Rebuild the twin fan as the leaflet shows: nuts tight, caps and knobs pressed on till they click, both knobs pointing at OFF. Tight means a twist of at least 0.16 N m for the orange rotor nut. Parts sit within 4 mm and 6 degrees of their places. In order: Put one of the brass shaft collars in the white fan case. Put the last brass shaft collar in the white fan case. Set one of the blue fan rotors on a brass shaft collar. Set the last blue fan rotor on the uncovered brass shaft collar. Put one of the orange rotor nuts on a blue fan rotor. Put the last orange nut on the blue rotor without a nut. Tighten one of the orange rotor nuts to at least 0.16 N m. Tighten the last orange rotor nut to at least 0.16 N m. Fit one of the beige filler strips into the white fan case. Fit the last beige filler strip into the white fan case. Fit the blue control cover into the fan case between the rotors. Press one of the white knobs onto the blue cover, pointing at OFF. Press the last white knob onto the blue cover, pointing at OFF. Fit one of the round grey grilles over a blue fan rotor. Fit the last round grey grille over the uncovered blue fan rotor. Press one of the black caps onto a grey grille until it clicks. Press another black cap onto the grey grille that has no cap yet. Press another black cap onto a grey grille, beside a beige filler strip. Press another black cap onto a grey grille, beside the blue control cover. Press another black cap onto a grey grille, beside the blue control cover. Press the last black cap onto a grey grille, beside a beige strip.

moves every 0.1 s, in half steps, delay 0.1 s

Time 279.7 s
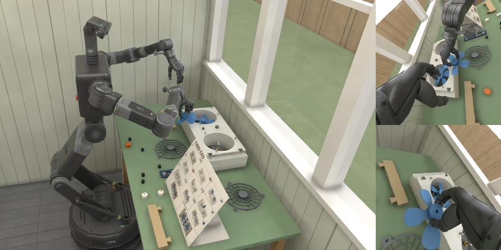C532 R511753687500600500565500576039t515518624i524572625m507572625r490542556l478542551e479712591 L492716729500600500429500570058t515490625i524417626m506417625r490460566l478460559e418701785

R598498413499534498500e493490468
R596498414499536498500e496488476
R596498414500534500500
R598496413500534500500
R596496414499534498500
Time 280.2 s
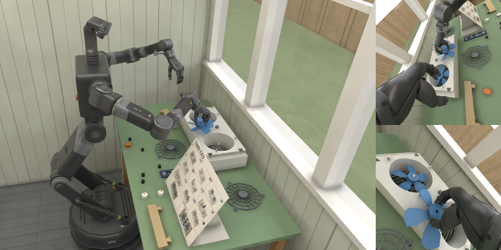C532 R536754666499600500585500553039t515518624i524572625m507572625r490542556l478542551e477710583 L492716729500600500429500570058t515490625i524417626m506417625r490460566l478460559e418701785

R589506422499532498500
R579516430499528498500
R560528447499522498500
R542534461499516498500
R521534478
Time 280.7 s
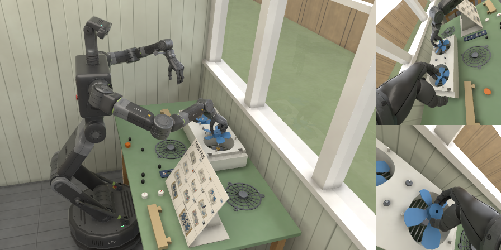C532 R556756648499600500595500532039t515518624i524572625m507572625r490542556l478542551e478709584 L492716729500600500429500570058t515490625i524417626m506417625r490460566l478460559e418701785

R508526492499504498500
R499516498
hold
hold
hold
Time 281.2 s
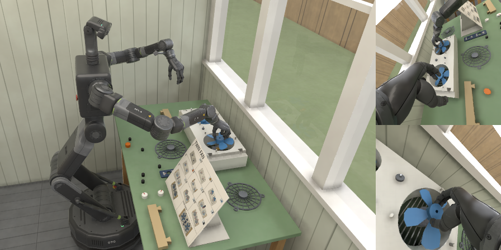C532 R561763644500600500597500526039t515518624i524572625m507572625r490542556l478542551e477712586 L492716729500600500429500570058t515490625i524417626m506417625r490460566l478460559e418701785

hold
R498496501
R497496503
hold
R496496502
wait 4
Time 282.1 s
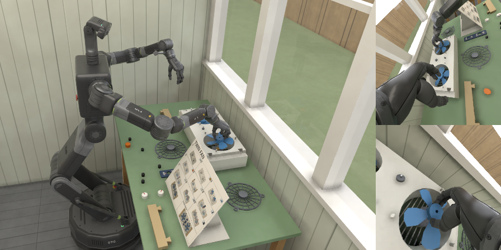C532 R560763645500600500597500526039t515518624i524572625m507572625r490542556l478542551e477712586 L492716729500600500429500570058t515490625i524417626m506417625r490460566l478460559e418701785

hold
R497500499 L491504493500504500500t500496499i500504499m500505500
R496504500499498498500 L482512484500508500500
R495504498 L470524469500514500500t499496500i500505500m500505500
R497502499 L457536455500520500500t499499500i500501500m501500500
R497502499 L442550440500528500500t500493500i500503500m500503500r500500499
R498504501 L434560430500532500500t500499500m500501500r499500500
